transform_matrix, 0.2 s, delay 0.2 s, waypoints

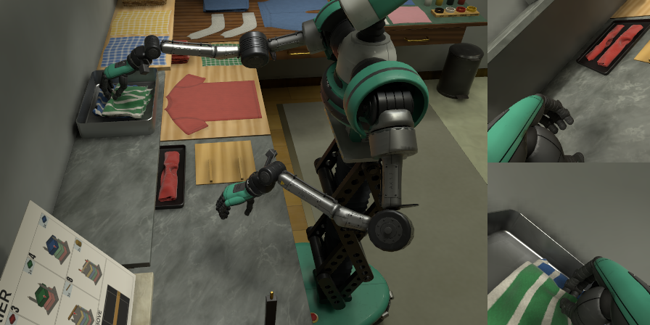R 779 -208 388, 26 0 -97, 97 5 26, 1, tips 16 42 122, 21 59 125, 4 58 125, -12 53 121, -27 55 110. L 392 176 214, -2 -4 -100, -96 29 1, 44, tips 15 -18 124, 21 -77 125, 4 -76 125, -13 -77 121, -28 -79 109. Base. Camera 437 1085 1210, -5 -75 -66, -100 8 0
right matrix: -0.053 0.965 0.256 0.779 0.999 0.053 0.004 -0.208 -0.010 0.256 -0.967 0.388; gripper: 0.001; thumb: 0.016 0.042 0.122; index: 0.021 0.059 0.125; middle: 0.004 0.058 0.125; ring: -0.012 0.053 0.121; little: -0.027 0.055 0.110
left matrix: -0.288 -0.957 -0.019 0.392 -0.956 0.288 -0.044 0.176 0.048 0.006 -0.999 0.214; gripper: 0.044; thumb: 0.015 -0.018 0.124; index: 0.021 -0.077 0.125; middle: 0.004 -0.076 0.125; ring: -0.013 -0.077 0.121; little: -0.028 -0.079 0.109
base: 0.000 0.000 0.000

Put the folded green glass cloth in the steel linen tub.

right matrix: -0.075 0.964 0.254 0.779 0.997 0.075 0.006 -0.209 -0.013 0.254 -0.967 0.384; gripper: 0.000; thumb: 0.017 0.052 0.119; index: 0.021 0.051 0.122; middle: 0.005 0.054 0.123; ring: -0.012 0.054 0.122; little: -0.027 0.056 0.110
left matrix: -0.281 -0.959 -0.032 0.392 -0.958 0.282 -0.048 0.177 0.055 0.017 -0.998 0.213; index: 0.021 -0.076 0.125
base: 0.000 -0.001 0.000
